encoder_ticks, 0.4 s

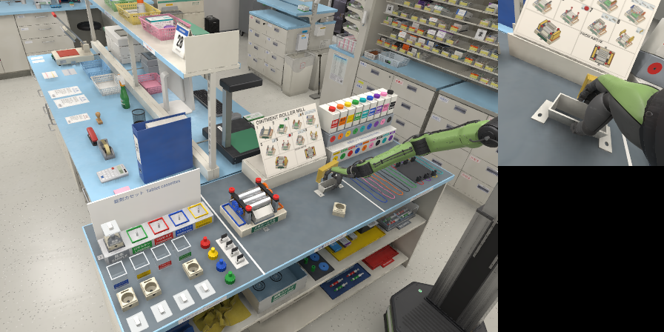R joints -11 51 66 -47 108, 350 -682 35, 26 -18 -95, 0 -98 19, 41, tips 15 18 124, 24 75 126, 6 74 125, -10 41 61. Torso joints 852. Base. Camera 1572 313 1209, -46 -67 -58, -84 54 5
1920,2632,2802,1516,3278,41,15,18,124,24,75,126,6,74,125,-10,41,61,852,0,0,2048

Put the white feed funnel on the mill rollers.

1899,2649,2835,1496,3298,26,16,36,121,23,66,124,6,65,123,-10,42,57,852,0,0,2048
